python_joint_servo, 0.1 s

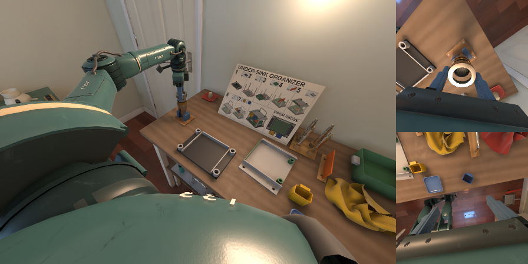R joints 1 108 13 124 112 -91 37, 320 -359 297, 0 0 -100, 0 -100 0, 110. L joints 86 59 -85 60 -93 90 128, 528 501 176, 0 0 -100, 80 60 0, 58. Torso joints 467. Base. Head 38 47. Camera 92 49 545, 54 42 -73, 62 -79 0
right.servo_j([0.014, 1.878, 0.233, 2.172, 1.963, -1.593, 0.640])
right.gripper.move(0.110)
left.servo_j([1.504, 1.028, -1.482, 1.041, -1.617, 1.576, 2.231])
left.gripper.move(0.058)
torso.move(0.467)
base.move(0.000, 0.000, 0.000)
head.move(0.662, 0.818)

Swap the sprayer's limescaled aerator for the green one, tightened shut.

left.servo_j([1.475, 1.028, -1.485, 1.042, -1.616, 1.546, 2.232])
left.gripper.move(0.048)
